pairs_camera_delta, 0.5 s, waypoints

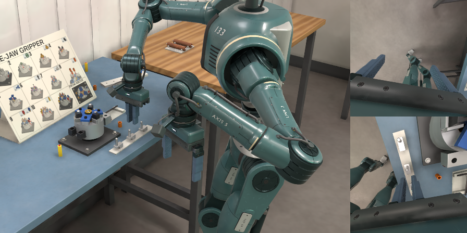R -147 10 1758, -3 88 48, -83 -29 48, 15. L 15 117 1249, -2 87 49, -58 -41 70, 110. Base. Camera 945, 3 -87 -48

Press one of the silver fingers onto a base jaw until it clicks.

R: position x=+0 y=+6 z=+4 grip=+13 | L: position x=+0 y=+0 z=+0 | base forward=+0 left=+0 turn_left=+0.0
